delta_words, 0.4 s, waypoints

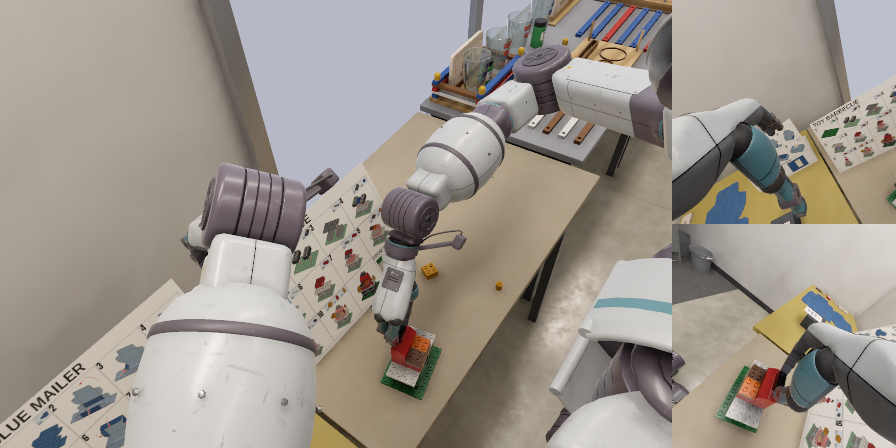R 15 906 521, 1 100 -2, -50 -2 -87, 13, tips 21 36 153, 23 82 154, 9 55 80. L -195 547 408, 0 100 0, 77 0 -64, 119, tips 22 14 152, 30 -130 154, 6 -130 154. Base. Camera 1052, -9 74 67, 99 12 0

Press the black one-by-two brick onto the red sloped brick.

R down 2 close 13t502517495i502484495m500501499 B500500500
